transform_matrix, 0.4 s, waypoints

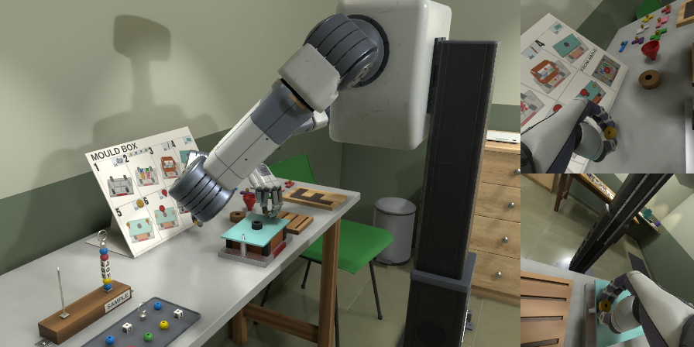R 375 -109 80, 0 3 -100, -90 43 2, 17, tips 15 32 124, 24 64 125, 5 64 125, -11 43 56, -22 42 51. L 550 -12 52, 0 0 -100, -76 65 0, 16, tips 15 -30 124, 24 -61 126, 6 -62 125, -10 -41 59, -21 -40 54. Base. Camera -198 970 574, 46 -83 -30, -87 -49 1
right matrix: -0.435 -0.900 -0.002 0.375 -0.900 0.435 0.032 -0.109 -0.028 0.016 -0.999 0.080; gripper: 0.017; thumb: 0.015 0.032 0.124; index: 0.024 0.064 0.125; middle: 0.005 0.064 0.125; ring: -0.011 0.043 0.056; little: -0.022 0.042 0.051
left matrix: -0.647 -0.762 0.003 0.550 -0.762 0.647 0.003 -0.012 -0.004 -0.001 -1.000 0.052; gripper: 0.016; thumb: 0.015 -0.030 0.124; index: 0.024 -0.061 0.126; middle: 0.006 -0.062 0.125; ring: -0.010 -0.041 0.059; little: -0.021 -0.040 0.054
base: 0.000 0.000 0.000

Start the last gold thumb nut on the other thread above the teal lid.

right matrix: -0.435 -0.900 -0.001 0.374 -0.900 0.435 0.031 -0.109 -0.028 0.015 -1.000 0.080; gripper: 0.002; thumb: 0.015 0.042 0.122; index: 0.023 0.059 0.124; middle: 0.005 0.058 0.123; ring: -0.011 0.044 0.055; little: -0.021 0.041 0.051
left matrix: -0.224 -0.975 -0.009 0.465 -0.975 0.224 0.005 0.014 -0.003 0.009 -1.000 0.099; gripper: 0.002; thumb: 0.016 -0.042 0.121; index: 0.023 -0.054 0.123; middle: 0.006 -0.055 0.123; ring: -0.010 -0.042 0.057; little: -0.021 -0.041 0.052
